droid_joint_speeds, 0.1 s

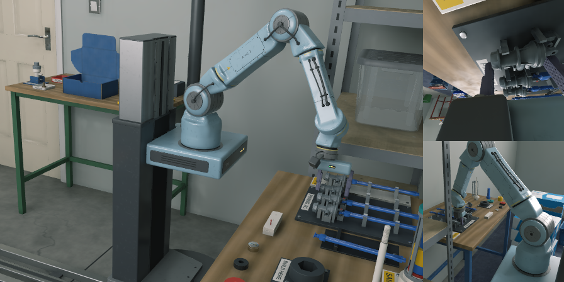R joints 11 41 -10 108 -14 33 -112, 527 -187 30, 0 -17 -99, 100 0 0, 72. Torso joints 511. Base. Camera 639 -1493 566, -32 89 -31, 93 36 7

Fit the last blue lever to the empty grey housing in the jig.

[0.00, -0.02, 0.00, 0.06, 0.00, -0.04, 0.01, 0.00, 0.000, 0.000, 0.000, 0.00]
